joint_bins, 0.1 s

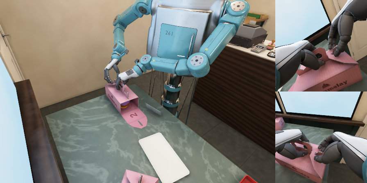R joints -35 56 -9 127 -4 -31 105, 328 -275 112, 30 56 -78, 89 -46 1, 26, tips 15 26 125, 21 68 125, 4 66 123. L joints 50 -9 -102 81 -5 -60 97, 348 -224 96, 15 -34 -93, -88 38 -28, 0, tips 14 -43 122, 19 -55 125, 4 -56 125. Torso joints 457. Base. Camera 991 259 641, -71 -40 -58, -51 86 3

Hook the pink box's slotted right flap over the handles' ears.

128 128 128 128 128 128 128 73 128 128 128 128 128 128 128 129 128 128 128 128 128 128 128 128 0 128 128 128 128 128 128 128 128 128 128 128 128 128
